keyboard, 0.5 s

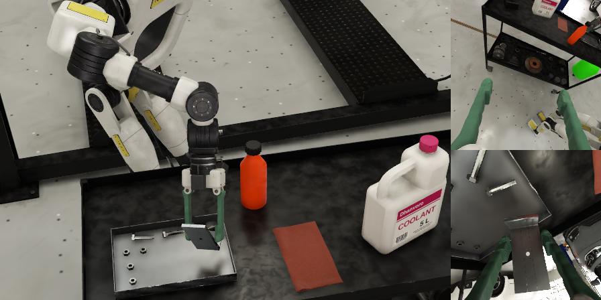R -91 1194 1178, -1 83 -56, 95 -17 -27, 59. L 313 1003 2223, 5 66 -75, -94 -22 -26, 124. Camera 2253, -2 62 78, 100 3 0

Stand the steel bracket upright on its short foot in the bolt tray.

R> a78 f30 w2 k14 q10 j10 x10
